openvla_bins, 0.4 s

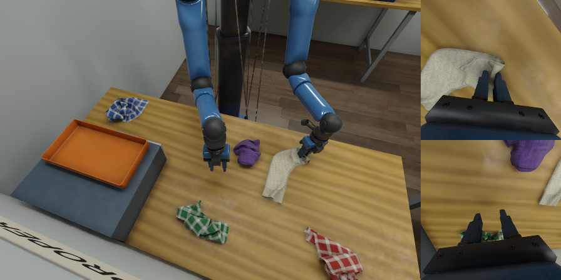R 32 109 827, 9 64 76, 99 1 -13, 40. L 433 65 966, -11 57 82, 97 -13 22, 16. Base. Camera 885, -4 -54 -84

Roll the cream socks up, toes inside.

128 128 128 128 128 128 109 127 129 127 129 127 129 21 128 128 128
